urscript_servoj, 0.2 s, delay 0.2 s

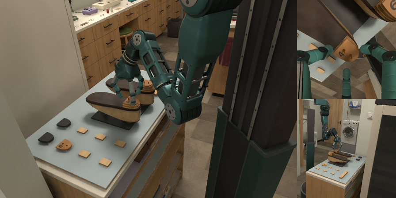R joints 80 6 123 28 -98 146, 193 -331 158, 0 0 -100, -83 55 0, 66, tips 0 -41 152, 36 21 152, -36 21 152. Torso joints 832. Base. Camera 351 427 664, -24 -79 -57, -94 33 -5
servoj([1.3903, 0.1089, 2.1430, 0.4899, -1.7092, 2.5423])
rq_move(140)
set_thumb([0.000, -0.041, 0.152])
set_index([0.036, 0.021, 0.152])
set_middle([-0.036, 0.021, 0.152])
set_torso([0.832])
set_base([0.000, 0.000, 0.0000])

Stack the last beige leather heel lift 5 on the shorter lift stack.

servoj([1.3900, 0.1314, 2.1711, 0.4937, -1.7551, 2.5675])
set_thumb([0.000, -0.040, 0.152])
set_middle([-0.036, 0.021, 0.153])
set_base([0.000, 0.000, -0.0002])
